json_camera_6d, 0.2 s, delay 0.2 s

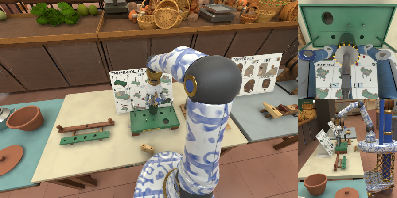R 27 15 704, 1 67 75, -94 -25 24, 47, tips 0 -33 146, 26 16 146, -27 16 146. Base. Head -5 48. Camera 722, 0 -67 -74
{"arm": {"position": [0.027, 0.015, 0.704], "rotation": [-0.346, 0.701, -0.624, -0.938, -0.253, 0.235], "gripper": 0.047, "thumb": [0.000, -0.033, 0.146], "index": [0.026, 0.016, 0.146], "middle": [-0.027, 0.016, 0.146]}, "base": [0.000, 0.000, 0.000], "head": [-0.089, 0.837]}

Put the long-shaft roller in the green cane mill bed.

{"arm": {"position": [0.026, 0.028, 0.715], "rotation": [-0.339, 0.703, -0.626, -0.941, -0.248, 0.231], "gripper": 0.032, "thumb": [0.000, 0.001, 0.129], "index": [-0.011, -0.009, 0.119], "middle": [0.010, -0.007, 0.121]}, "base": [0.000, 0.000, 0.000], "head": [-0.089, 0.837]}
